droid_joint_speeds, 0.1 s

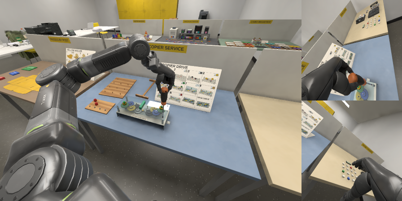R joints -31 64 46 131 58 -52 23, 406 -411 223, 42 2 -91, 91 5 42, 96, tips 15 -12 123, 21 106 124, 4 106 125, -13 107 122, -28 104 102. L joints 103 68 -81 109 95 -70 8, 463 265 292, 0 0 -100, -82 57 0, 12, tips 16 -26 124, 16 -61 125, 7 -45 62, -11 -43 56, -22 -42 51. Torso joints 290. Base. Head 37 38. Camera 80 52 591, 60 47 -64, 60 -80 -3

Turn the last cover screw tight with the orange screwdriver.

[0.00, 0.00, 0.00, 0.00, 0.00, 0.00, 0.00, 0.00, 0.000, 0.000, 0.000, 0.000, 0.000, 0.000, 0.000, 0.000, 0.000, 0.000, 0.000, 0.000, 0.000, 0.000, 0.000, 0.14, -0.22, -0.11, 0.43, -1.08, -0.77, 2.44, 1.00, 0.000, 0.000, 0.000, 0.000, 0.000, 0.000, 0.000, 0.000, 0.000, 0.000, 0.000, 0.000, 0.000, 0.000, 0.000, -0.001, 0.000, 0.000, 0.00, 0.00, 0.00]
